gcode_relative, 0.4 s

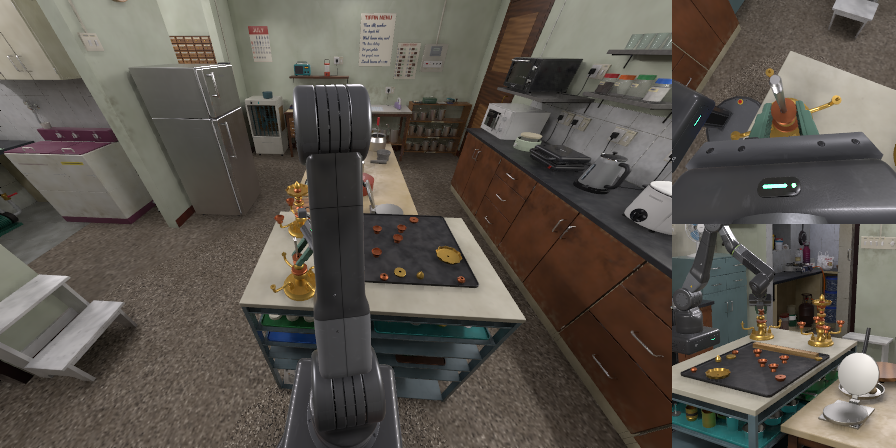R 416 168 143, -34 58 -74, 86 51 0, 33. Base. Camera -82 7 679, 79 6 -61, 7 -100 0

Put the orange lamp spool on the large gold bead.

G91 G1 X-0.2 Y-0.2 Z-5.4 A0.1 B0.1 C0.0 S48.8
